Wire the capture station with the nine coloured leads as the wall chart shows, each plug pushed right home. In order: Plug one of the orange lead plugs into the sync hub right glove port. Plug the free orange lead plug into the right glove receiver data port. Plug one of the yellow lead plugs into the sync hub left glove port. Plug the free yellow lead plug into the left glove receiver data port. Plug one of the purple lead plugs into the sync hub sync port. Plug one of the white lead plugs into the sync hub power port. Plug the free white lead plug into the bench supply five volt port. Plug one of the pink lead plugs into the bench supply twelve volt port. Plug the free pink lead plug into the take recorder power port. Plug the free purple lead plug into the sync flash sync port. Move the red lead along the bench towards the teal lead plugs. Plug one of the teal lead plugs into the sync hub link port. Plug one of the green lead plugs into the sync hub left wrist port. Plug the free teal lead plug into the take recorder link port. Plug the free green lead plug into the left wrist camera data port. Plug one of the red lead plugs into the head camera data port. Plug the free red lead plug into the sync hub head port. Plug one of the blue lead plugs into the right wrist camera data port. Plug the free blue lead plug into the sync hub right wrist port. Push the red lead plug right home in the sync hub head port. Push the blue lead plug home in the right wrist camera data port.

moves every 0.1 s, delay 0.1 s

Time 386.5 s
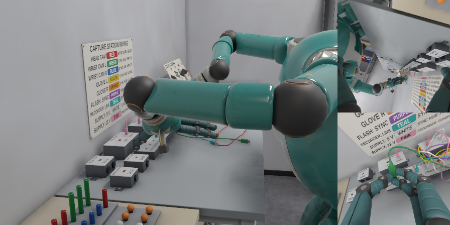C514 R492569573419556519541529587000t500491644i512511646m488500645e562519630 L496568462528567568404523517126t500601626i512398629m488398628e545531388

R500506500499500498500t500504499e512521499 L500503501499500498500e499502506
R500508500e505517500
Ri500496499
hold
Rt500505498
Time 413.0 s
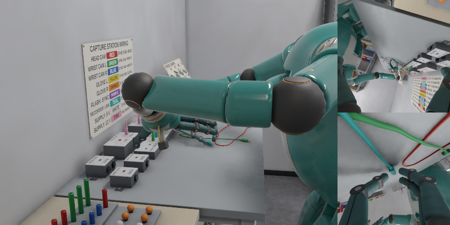C514 R533610589537567435593473525022t500480645i512518647m488519646e585558635 L496569462529567568405525517126t500601626i512398629m488398628e545532390

R504489506i500501500
R501488507
R500490507
R500494505
hold
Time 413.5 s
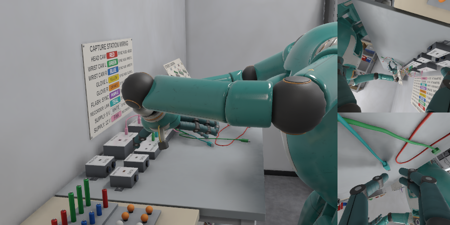C514 R534605592537567435593473525022t500480645i512519647m488519646e586555637 L496569462529567568405525516126t500601626i512398629m488398628e545532390

hold
R502502498500502500500
R504505497500504500500
R506507496501506500500
R507507495501506500500
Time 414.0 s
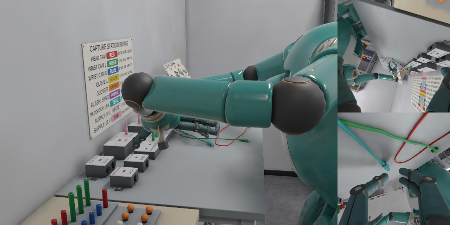C514 R536607591533567434594473520023t500480645i512519647m488519646e589556638 L496569462529567568405525517126t500601626i512398629m488398628e545532390

R505508496500504500500
R502507498499503500500
R501506499
R501506500
hold
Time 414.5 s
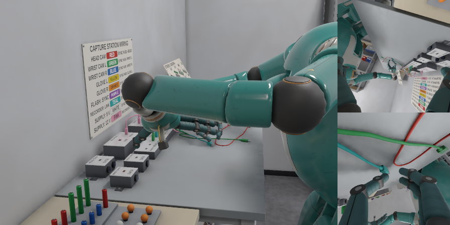C514 R537609590530567432595474515021t500482644i512519647m488519646e592557639 L496569462529567568405525517126t500601626i512398629m488398628e545532390

R502505500
Rt500497502
Rt500496502
hold
R500505499t500495502
R497505498501499499500
R495505497t500493503
